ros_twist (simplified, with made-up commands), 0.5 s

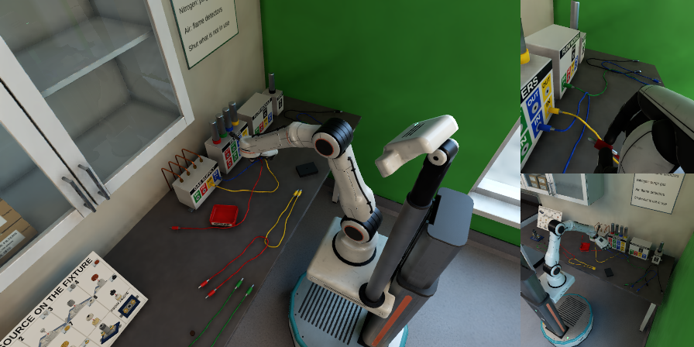R 642 -216 969, 35 -8 -93, -21 -98 0, 0, tips 25 51 155, 26 79 156, 9 64 88, -15 62 79, -32 59 72. Base. Camera -6 683 2049, 39 -55 -73, -85 -51 -7

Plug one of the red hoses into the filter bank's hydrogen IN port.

twist: {linear: {x: -0.105, y: -0.163, z: -0.044}, angular: {x: 0.02, y: 0.03, z: 0.33}}
gripper: {position: 0.000}
thumb: {thumb_x: 0.005, thumb_y: 0.024, thumb_z: -0.020}
index: {index_x: 0.007, index_y: -0.023, index_z: -0.020}
middle: {middle_x: 0.000, middle_y: 0.000, middle_z: 0.000}
ring: {ring_x: 0.000, ring_y: 0.000, ring_z: 0.000}
little: {little_x: 0.000, little_y: 0.000, little_z: 0.000}
cmd_vel: {linear: {x: 0.000, y: 0.000}, angular: {z: 0.000}}
